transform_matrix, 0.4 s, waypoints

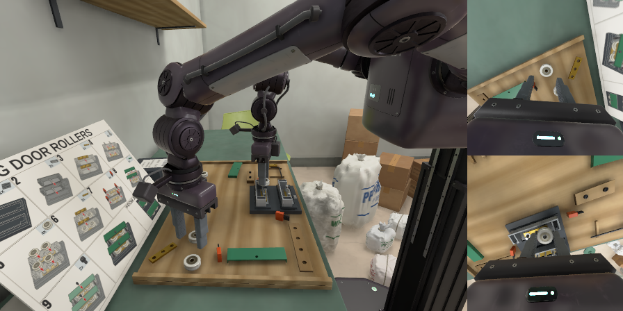R 423 -23 896, -1 0 -100, -25 -97 0, 34. L 580 246 903, 0 0 -100, 87 -50 0, 45. Base. Camera 459 624 1221, 7 -93 -36, -100 -7 -4
right matrix: 0.968 -0.251 -0.006 0.423 -0.251 -0.968 -0.001 -0.023 -0.005 0.003 -1.000 0.896; gripper: 0.034
left matrix: 0.497 0.868 0.001 0.580 0.868 -0.497 0.003 0.246 0.003 -0.001 -1.000 0.903; gripper: 0.045
base: 0.000 0.000 0.000

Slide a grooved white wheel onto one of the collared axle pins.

right matrix: 0.968 -0.251 -0.006 0.424 -0.251 -0.968 -0.001 -0.024 -0.005 0.002 -1.000 0.894; gripper: 0.024
left matrix: 0.497 0.868 0.001 0.580 0.868 -0.497 0.004 0.246 0.004 -0.001 -1.000 0.903
